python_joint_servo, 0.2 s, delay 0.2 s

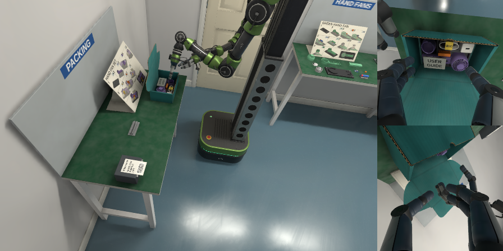R joints -48 -17 102 -62 -49 0, 465 64 161, 76 62 -16, -51 74 44, 24, tips 0 -21 145, 12 20 147, -12 20 147. L joints -18 6 105 -42 -109 -83, 516 158 161, 19 -4 -98, 1 100 -4, 100, tips 0 59 145, 12 -57 147, -12 -58 147. Torso joints 722. Base. Camera 304 1349 1083, 3 -63 -78, -99 -14 8
right.servo_j([-0.830, -0.296, 1.782, -1.082, -0.862, -0.006])
right.gripper.move(0.024)
right.move_thumb(0.000, -0.021, 0.145)
right.move_index(0.012, 0.020, 0.147)
right.move_middle(-0.012, 0.020, 0.147)
left.servo_j([-0.314, 0.112, 1.824, -0.729, -1.895, -1.445])
left.gripper.move(0.100)
left.move_thumb(0.000, 0.059, 0.145)
left.move_index(0.012, -0.057, 0.147)
left.move_middle(-0.012, -0.058, 0.147)
torso.move(0.722)
base.move(0.000, 0.000, 0.000)

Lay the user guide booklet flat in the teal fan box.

right.servo_j([-0.831, -0.295, 1.781, -1.082, -0.863, -0.005])
left.servo_j([-0.312, 0.112, 1.824, -0.728, -1.894, -1.446])
left.move_thumb(0.000, 0.059, 0.146)
left.move_index(0.012, -0.058, 0.147)
